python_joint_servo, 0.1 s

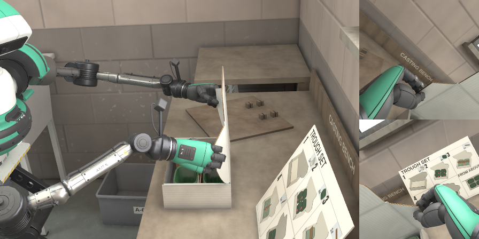R joints 63 42 -49 92 38 -42 100, 703 -128 221, 45 75 -48, 86 -51 0, 0, tips 14 39 124, 20 52 125, 4 54 125, -12 55 122, -27 50 109. L joints 56 56 -53 80 131 -8 22, 702 259 196, 47 -87 -15, -88 -47 0, 0, tips 15 -38 124, 24 -50 125, 6 -51 125, -10 -41 57, -21 -41 52. Torso joints 229. Base. Camera 741 -1213 832, -11 90 -43, 99 9 -6
right.servo_j([1.103, 0.736, -0.860, 1.610, 0.662, -0.727, 1.739])
right.gripper.move(0.000)
right.move_thumb(0.014, 0.039, 0.124)
right.move_index(0.020, 0.052, 0.125)
right.move_middle(0.004, 0.054, 0.125)
right.move_ring(-0.012, 0.055, 0.122)
right.move_little(-0.027, 0.050, 0.109)
left.servo_j([0.985, 0.986, -0.923, 1.404, 2.293, -0.143, 0.381])
left.gripper.move(0.000)
left.move_thumb(0.015, -0.038, 0.124)
left.move_index(0.024, -0.050, 0.125)
left.move_middle(0.006, -0.051, 0.125)
left.move_ring(-0.010, -0.041, 0.057)
left.move_little(-0.021, -0.041, 0.052)
torso.move(0.229)
base.move(0.000, 0.000, 0.000)

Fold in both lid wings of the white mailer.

right.servo_j([1.053, 0.685, -0.853, 1.738, 0.365, -0.917, 2.025])
right.move_thumb(0.017, 0.055, 0.118)
right.move_index(0.020, 0.044, 0.122)
right.move_middle(0.004, 0.050, 0.123)
right.move_ring(-0.012, 0.051, 0.121)
left.servo_j([1.218, 1.100, -1.318, 1.605, 2.530, 0.189, 0.336])
left.move_thumb(0.017, -0.053, 0.118)
left.move_index(0.021, -0.042, 0.122)
left.move_middle(0.005, -0.044, 0.121)
left.move_ring(-0.010, -0.042, 0.056)
left.move_little(-0.021, -0.041, 0.051)
